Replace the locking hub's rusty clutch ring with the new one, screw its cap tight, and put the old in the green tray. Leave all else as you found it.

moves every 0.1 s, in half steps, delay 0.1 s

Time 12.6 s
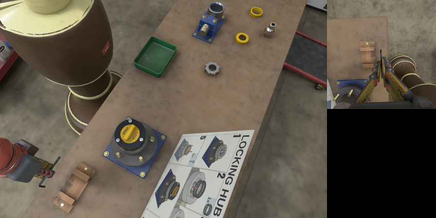C567 R417657273500600500412500547003e407512346

R504474504
R510450505
R518420507
R523408512500504500500
R529408510500524500500
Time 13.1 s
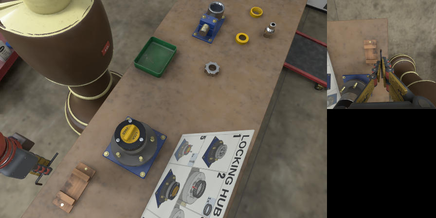C567 R420646274500600499412501548003e407507351

R533424510502546500500
R535444510502570500500
R538460508500586498500
R537472510500596498500
R537480512500598498500
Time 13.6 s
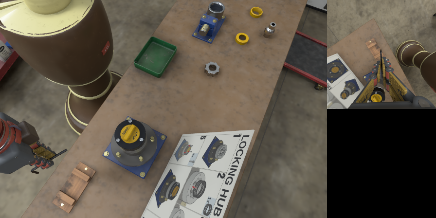C567 R429630276500600499451500587003e410499360

R535484512500600498500
R533490510498600498500
R531492510498600498500
R531496510500598498500
R533496510500598498500
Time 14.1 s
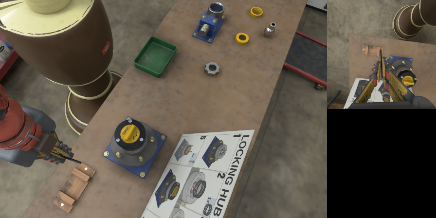C567 R439628279500600499540501592003e413498362

R533498510500600498500
R531496510498600498500
R531496512498600498500
R531496512500600498500
R531496512500598498500
